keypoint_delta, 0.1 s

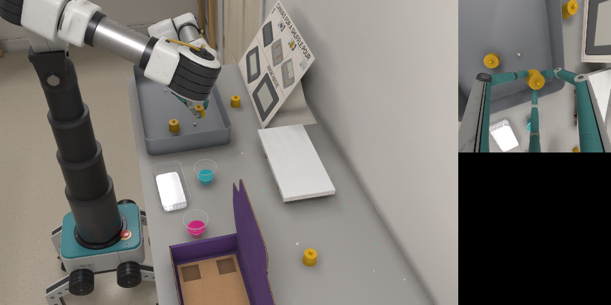R -98 940 1231, 29 95 9, 86 -22 -46, 29, tips 0 -20 198, 18 10 199, -19 11 199. Base. Camera 1044, 0 67 74, 100 0 0

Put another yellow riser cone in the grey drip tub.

R485542524513496494488502508t500511497i485492495m515492495 B500500500
